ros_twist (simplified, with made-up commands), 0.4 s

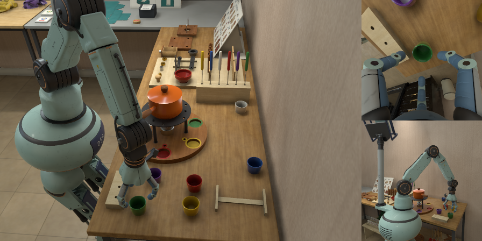R 294 -304 88, -10 0 -99, 49 -87 -5, 75, tips 0 -46 146, 39 23 146, -40 23 146. Base. Camera 518 -928 882, -9 78 -62, 100 9 -3

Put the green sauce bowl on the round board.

twist: {linear: {x: -0.002, y: 0.006, z: -0.081}, angular: {x: 0.00, y: 0.00, z: 0.01}}
gripper: {position: 0.076}
thumb: {thumb_x: 0.000, thumb_y: 0.000, thumb_z: 0.000}
index: {index_x: 0.000, index_y: 0.000, index_z: 0.000}
middle: {middle_x: 0.000, middle_y: 0.000, middle_z: 0.000}
cmd_vel: {linear: {x: 0.000, y: 0.000}, angular: {z: 0.000}}
